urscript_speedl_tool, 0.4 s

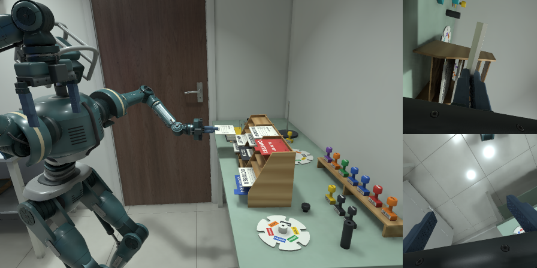R -345 147 590, 0 100 0, 33 0 94, 110. L 61 453 1339, 100 5 -3, 5 -100 0, 4. Base. Camera 594, -1 33 94, 100 4 0

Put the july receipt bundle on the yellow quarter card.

speedl(in_tool([0.000, 0.000, 0.000, 0.00, 0.00, 0.00]), a=5) # right
rq_move(0) # right
speedl(in_tool([0.226, -0.011, 0.048, 0.04, 0.02, -0.01]), a=5) # left
rq_move(255) # left
set_base([0.000, 0.000, 0.000])
